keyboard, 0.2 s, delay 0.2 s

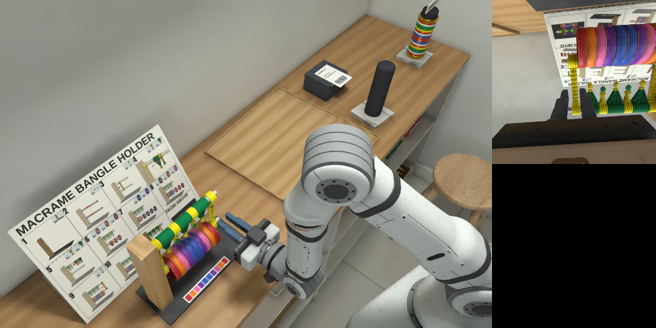R -49 843 541, -76 4 65, -65 0 -76, 19. Base. Camera 1015, 0 76 65, 100 0 0

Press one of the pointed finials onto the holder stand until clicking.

> d1 r1 w2 k3 q2 l7
